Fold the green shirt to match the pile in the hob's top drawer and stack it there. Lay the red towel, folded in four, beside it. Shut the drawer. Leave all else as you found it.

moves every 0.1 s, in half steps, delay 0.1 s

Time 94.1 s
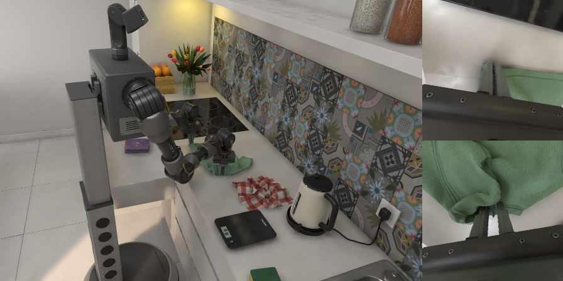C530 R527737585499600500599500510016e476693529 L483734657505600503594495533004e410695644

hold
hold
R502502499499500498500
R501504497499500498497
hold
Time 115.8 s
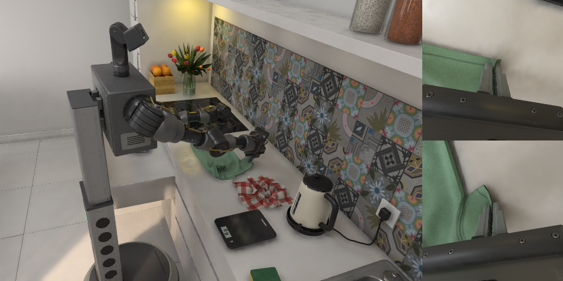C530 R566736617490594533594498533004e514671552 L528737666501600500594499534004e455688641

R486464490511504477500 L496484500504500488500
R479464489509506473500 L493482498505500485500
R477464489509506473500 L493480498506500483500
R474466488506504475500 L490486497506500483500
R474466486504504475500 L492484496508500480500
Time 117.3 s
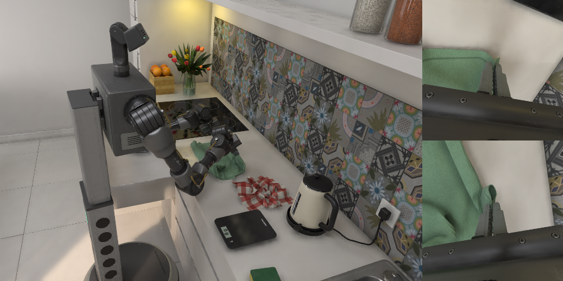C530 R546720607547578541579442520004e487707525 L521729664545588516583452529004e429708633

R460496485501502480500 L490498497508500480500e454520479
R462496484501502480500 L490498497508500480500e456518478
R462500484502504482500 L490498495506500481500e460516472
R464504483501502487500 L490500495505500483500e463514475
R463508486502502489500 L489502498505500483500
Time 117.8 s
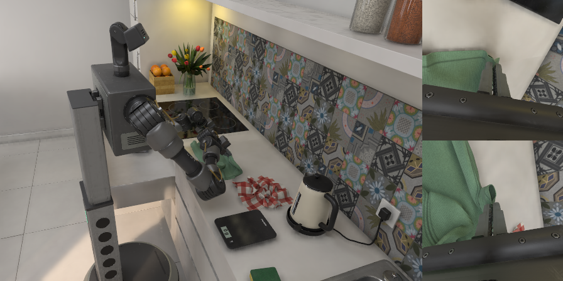C530 R536719603560569540569429516004e509696506 L518729663558578521574438526004e419712628

R462512489501502491500 L489506498505500485500
R464516488500502489500 L488508496505500485500
R464522488500502489500 L488510496505500485500e462510489
R470522488500502489500 L490510495505500485500
R472522489499502492500 L490508497506500487500
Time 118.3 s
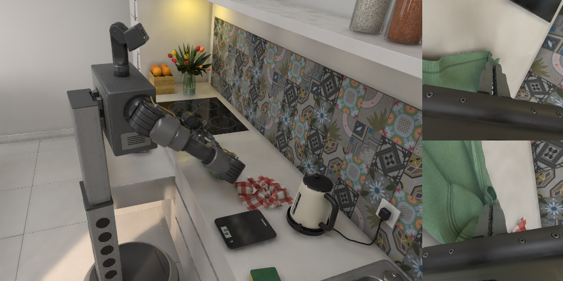C530 R527723600567562541562423514004e527676510 L516730662567570524566428523004e410715622

R476518494500502494500 L493506498505500490500
R483512494500502494500 L495506498504500492500
R490506497 L497504499
hold
hold
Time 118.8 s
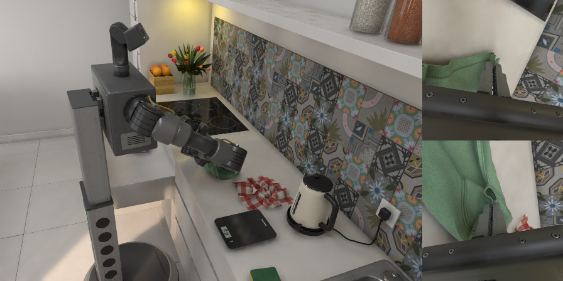C530 R523727598570559540559420514004e530669519 L514732662572564526561424521004e405716621

hold
hold
R494500496 L495498498
R489500493500500500515 L490498495500500500514
R486498492500500500512 L485498495500500500512
R487496494502500499524 L488498496499500498518
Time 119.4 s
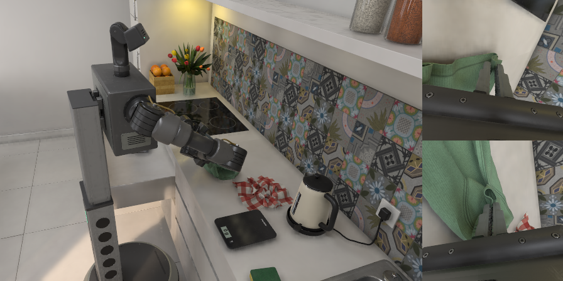C530 R521727597570559540559421514011e530669519 L513732661572565526561424521017e404716620

R487494494 L486496497
R483492495 L483494494
R478490493 L478490491
R473486491 L473488491
R472480489 L471484490
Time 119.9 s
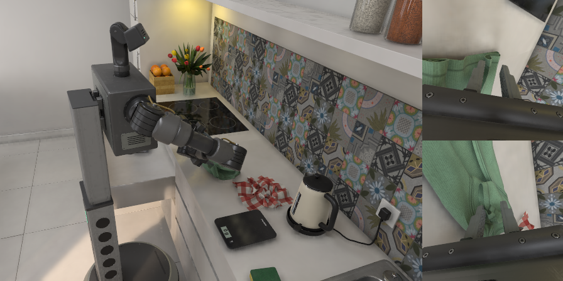C530 R517725596570559540559420513028e530669520 L509730660572564526560423522028e400717618

R477474489 L468482488
R491470486497502499500 L476474487501500502500
R508468482495504498500 L484468487499500503500
R524460472492504495500 L493454481498500505500e509500529
R533454462492504495500 L500442477e515496582
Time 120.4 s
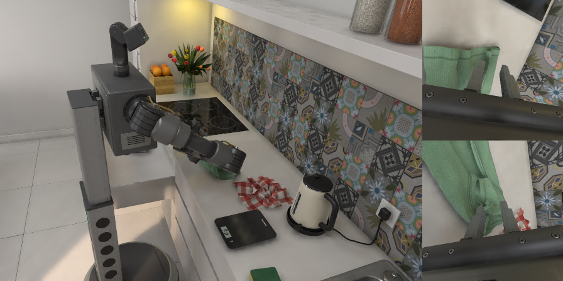C530 R515718592571559538559420514028e529671518 L503724657572565526561424522028e396717617

R537454461492504495500 L509438473498502505500e525482661
R539460462493504498500 L514446474498502505500e540454718
R543462467493504498500 L520452478498500507500e561428718
R550464467 L525454476498498507500e575424658
R556466467496502500500 L533452469498498505500e582440585
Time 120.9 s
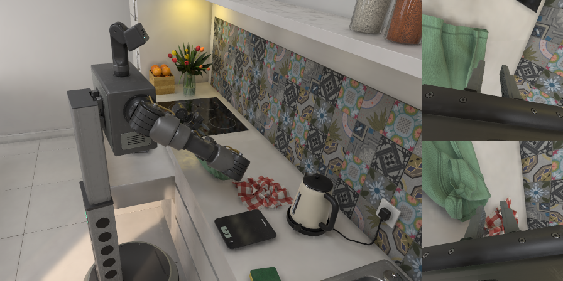C530 R524708583574560532557420518028e531669506 L506711651569568524564427523028e403709654

R562468465496502500500 L539454460498500505500e582458532
R560472467496504500500 L540460459498502505500e577474499
R557478475496502500500 L540466464e570480487
R547484483496502500500 L535476474497500503500e553488482
R536488489 L528484483499500503500e539492484
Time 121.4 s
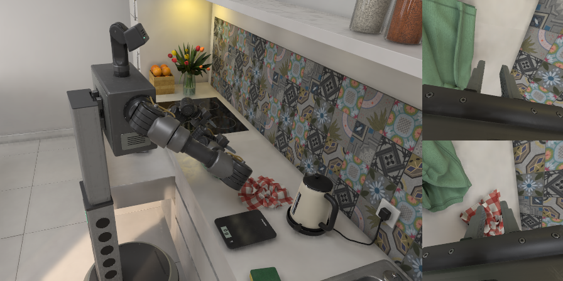C530 R538701576574561528558421520028e531668492 L515702643566571523567430524028e422698665

R523492492 L516490490
hold
L501498497
L500500500
hold
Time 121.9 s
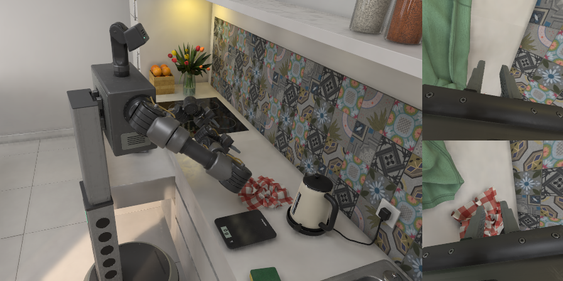C530 R542700574574561527558421520028e530669488 L518700641566572523568430524028e427697663

hold
hold
R500494500e501494502 L500492500e500494500
R500480500e501480502 L500478500e500480500
R498460501e501464502 L500460500e503462501
R498446501e499456503 L498448501e505452502
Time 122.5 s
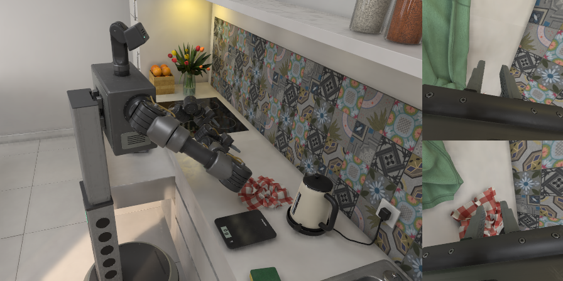C530 R542699575574561527558421520028e530667488 L518698641566572523568430524028e427696663

R498446501e499456503 L498446501e505450502
R500452500e499458503 L498450501e503454501
R500456500e500456500 L500456500e502456499
R502464499e500456500 L500464500e497460497
R500476500e500462500 L500478500e493470494
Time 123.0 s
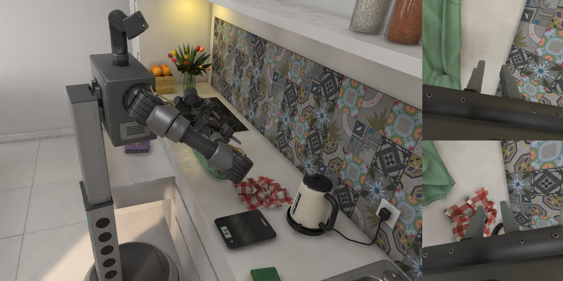C530 R542686575574561527558421520028e530657488 L518686641566572523568430524028e428685664

hold
hold
hold
hold
R500500500
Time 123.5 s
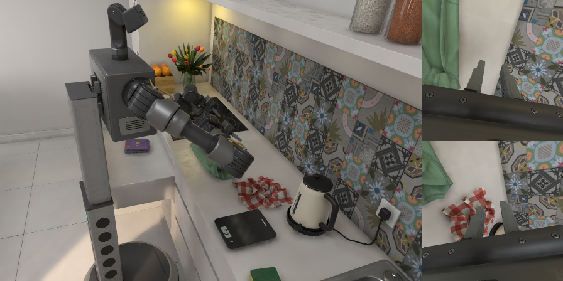C530 R542684575574561527557421520028e531652488 L518684641566572523568430524028e427681663

R498504501498500501517
R490518502497500503500
R481536507498500507500
R473556512497500510500
R468568516494500513500
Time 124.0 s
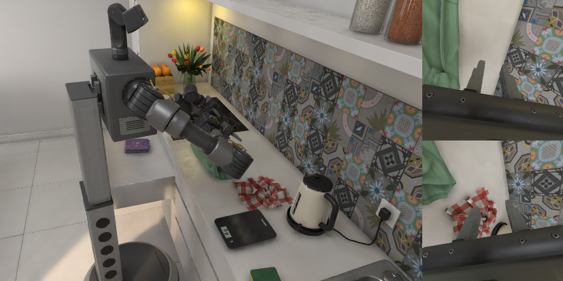C530 R540687575573563526559422521045e529654489 L518683641566572523568430524028e427681663

R462572518493500515500
R460570519494502517500 L500500500
R463562520492502520500
R465556521492500524500
R466552519491500527500
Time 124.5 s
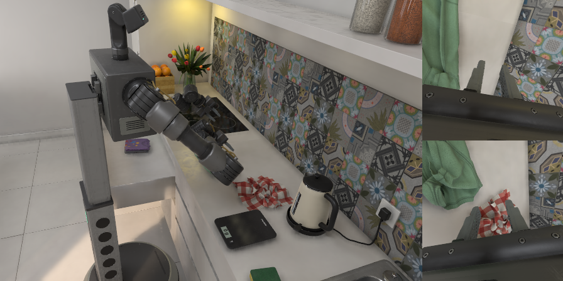C530 R532703580564573522569432525045e521667495 L518684641566572523568430524028e427681663

R468548518492500524500
R468542518492500524500
R471538519492500524500
R472532517491500522500
R476526515492500520500
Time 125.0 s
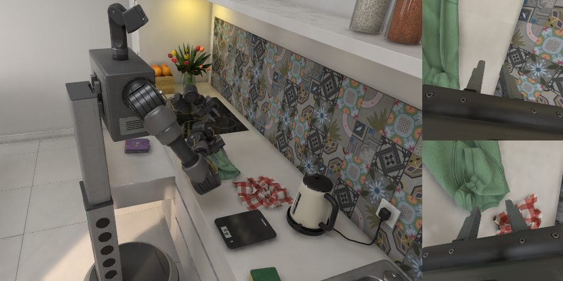C530 R524715584546587517582451529045e502685502 L518684641566572523568430524028e427681663

R483518511494500517500
R488510509496500512500
hold
hold
hold
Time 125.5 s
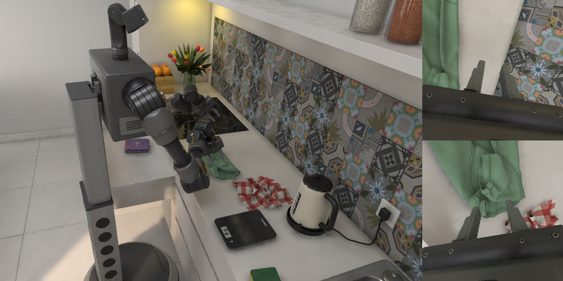C530 R520719587535593512587463531045e493690508 L518684641566572523568430524028e427681663

hold
R497506492499500503500e499500498
R494512485498500507500
R491520476496500512500
R490522474495500515500
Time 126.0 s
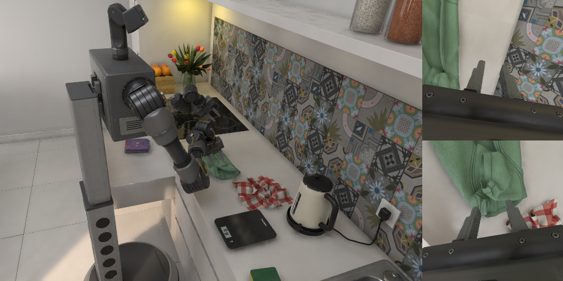C530 R520720586533594512588465532045e493690508 L518684641566572523568430524028e427681663

R492526479493500515500
R494528485493500515500
R495530493495500515500
R498532494495500515500
R497532497495500515500
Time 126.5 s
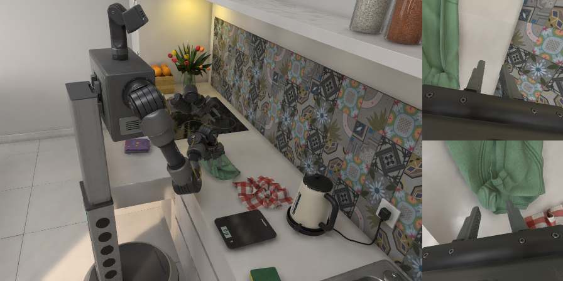C530 R518726581521598507592478533045e484694509 L518684641566572523568430524028e427681663

R499528498494502513500
R498522501495502510500
R500518500496500508500
hold
hold
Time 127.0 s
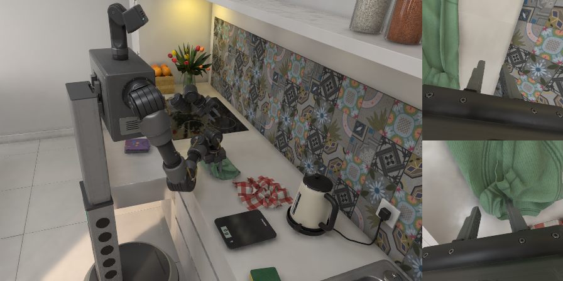C530 R518733581511599503594489533045e479695514 L518684641566572523568430524028e427681663

hold
hold
hold
R500500500500500500485
hold
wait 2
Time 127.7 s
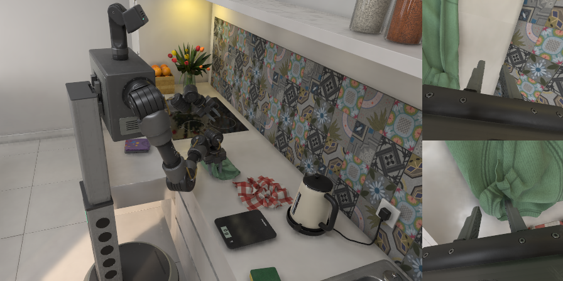C530 R518733581510599503594489534035e479695514 L518684641566572523568430524028e427681663

R498500501500500500490
R498500501500500500490
R500500500500500500493
hold
hold
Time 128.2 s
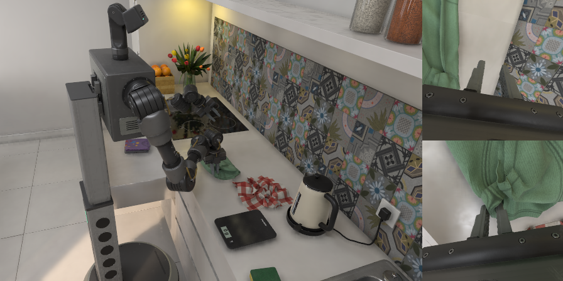C530 R518733581510599503594489534013e479695514 L518684641566572523568430524028e427681663

hold
R500500500500500500493
R500500500500500500493
hold
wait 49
R499496496502500499500
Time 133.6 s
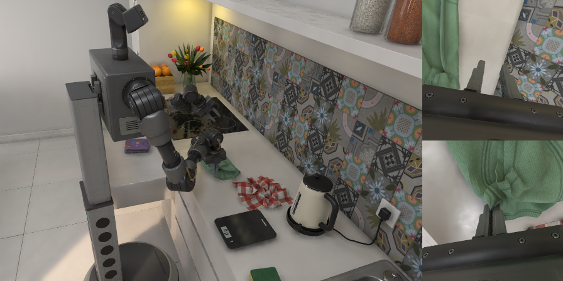C530 R518733581510599503594489534003e479695514 L518684641566572523568430524028e427681663

R497494491503500497500
R494492485502500495500
R493492481502500493500
R491494480504500492500
R490498478
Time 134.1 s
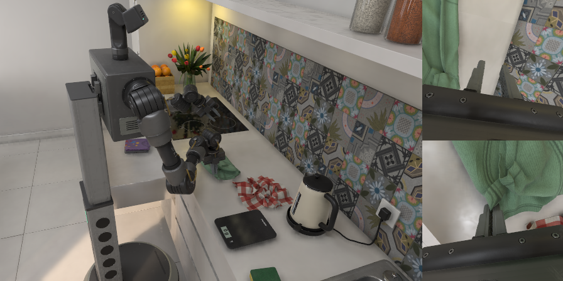C530 R517732578514599505593485533003e479696510 L518684641566572523568430524028e427681663

R487502477501500497500
R488502479
R488506479
R488508479
R489510481
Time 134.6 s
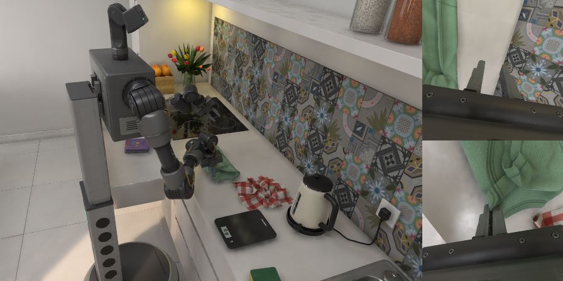C530 R514732573516599506593483533003e478696503 L518684641566572523568430524028e427681663

R490510484
R491510488
R493508492
R496502495
hold
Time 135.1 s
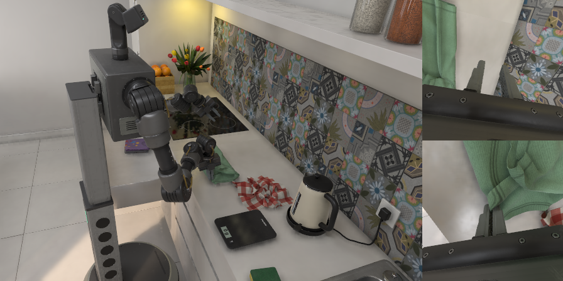C530 R512735570516599506593483533003e475697499 L518684641566572523568430524028e427681663

hold
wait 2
R500500500500500500509
R502502499
R504502500500500500515
R507500502
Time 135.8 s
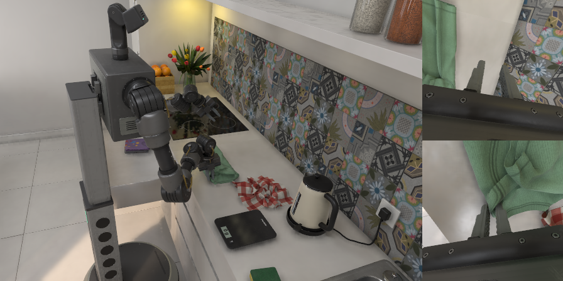C530 R512735569516599506593483533019e475697499 L518684641566572523568430524028e427681663

R510496503e510496503
R509490501
R506484500501500497500
R504482499502500495500
R503484497503500490500
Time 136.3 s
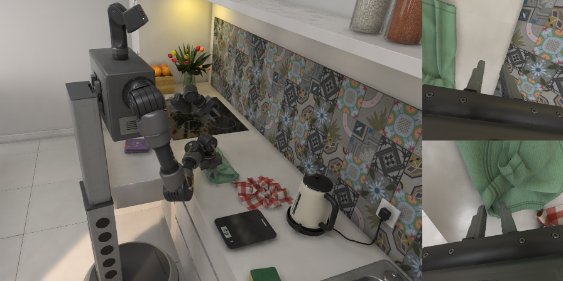C530 R514733570517598506593482533023e477696499 L518684641566572523568430524028e427681663

R506480498505500485500
R508474497508500480500
R508468499509500478500
R506466500509500478500
R508460505507500478500
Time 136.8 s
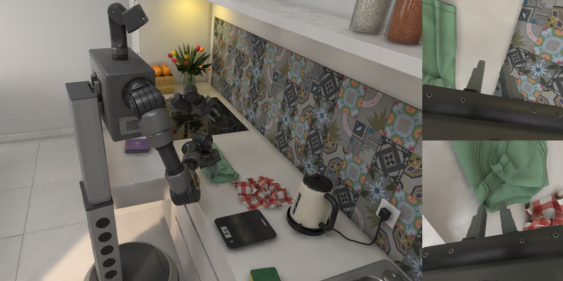C530 R515727569531594511589467532023e484693492 L518684641566572523568430524028e427681663

R512456508507500478500
R520452520506500481500
R528452530507498485500
R531454538506498487500
R528462536505500490500
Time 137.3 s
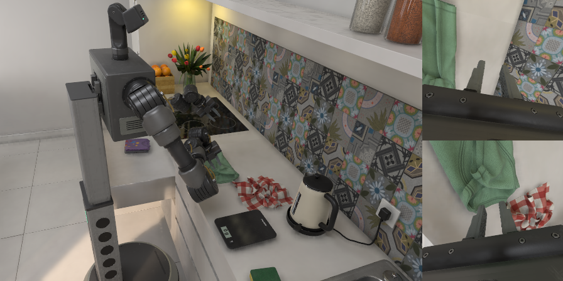C530 R520716573546587517582451530023e501684490 L518684641566572523568430524028e427681663

R523472528502500493500
R517478522502500495500
R509486512
hold
hold
